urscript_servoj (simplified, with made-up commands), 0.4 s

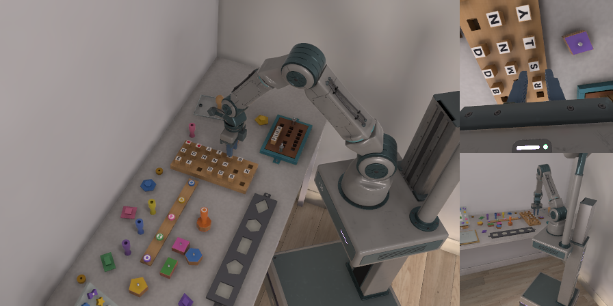R joints 26 39 -18 112 20 32 -17, 417 -305 78, -1 0 -100, -64 -77 1, 28. Torso joints 575. Base. Camera 772 821 1413, -19 -63 -75, -97 24 5
servoj([0.4597, 0.6762, -0.3080, 1.9593, 0.3493, 0.5614, -0.3041])
rq_move(191)
set_torso([0.575])
set_base([0.000, 0.000, 0.0000])

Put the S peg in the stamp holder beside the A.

servoj([0.4868, 0.7006, -0.2688, 1.9514, 0.3419, 0.5381, -0.3716])
